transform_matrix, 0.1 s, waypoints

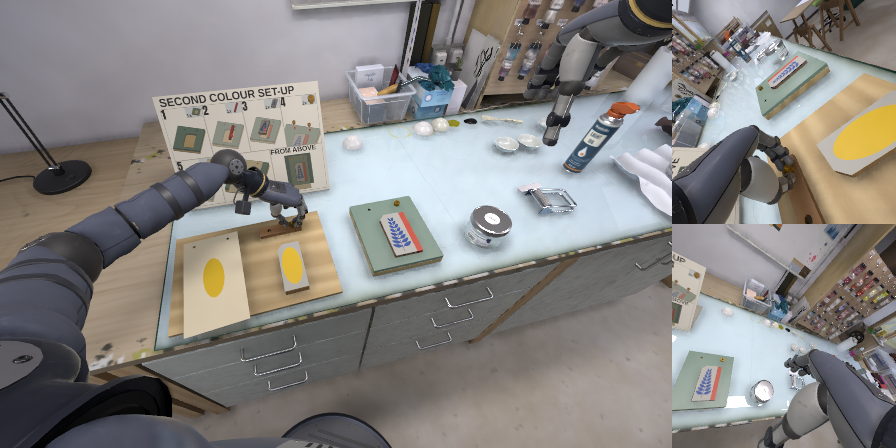R 536 -150 422, 0 0 -100, 100 0 0, 96, tips 15 -12 123, 21 106 124, 4 106 125, -13 107 122, -28 104 102. L 563 262 34, 0 0 -100, -49 87 0, 9, tips 15 -36 123, 23 -61 125, 6 -60 124, -10 -40 62, -21 -40 56. Base. Camera 124 20 619, 61 16 -77, 26 -97 0
right matrix: 0.000 1.000 0.000 0.536 1.000 0.000 0.000 -0.150 0.000 0.000 -1.000 0.422; gripper: 0.096; thumb: 0.015 -0.012 0.123; index: 0.021 0.106 0.124; middle: 0.004 0.106 0.125; ring: -0.013 0.107 0.122; little: -0.028 0.104 0.102
left matrix: -0.873 -0.488 -0.001 0.563 -0.488 0.873 -0.001 0.262 0.001 0.000 -1.000 0.034; gripper: 0.009; thumb: 0.015 -0.036 0.123; index: 0.023 -0.061 0.125; middle: 0.006 -0.060 0.124; ring: -0.010 -0.040 0.062; little: -0.021 -0.040 0.056
base: 0.000 0.000 0.000

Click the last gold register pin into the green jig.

right matrix: 0.000 1.000 0.000 0.537 1.000 0.000 0.000 -0.150 0.000 0.000 -1.000 0.422
left matrix: -0.872 -0.490 -0.002 0.563 -0.490 0.872 0.000 0.262 0.002 0.001 -1.000 0.034; gripper: 0.000; thumb: 0.016 -0.043 0.121; index: 0.023 -0.058 0.124; middle: 0.006 -0.056 0.123; ring: -0.010 -0.040 0.061; little: -0.021 -0.040 0.055
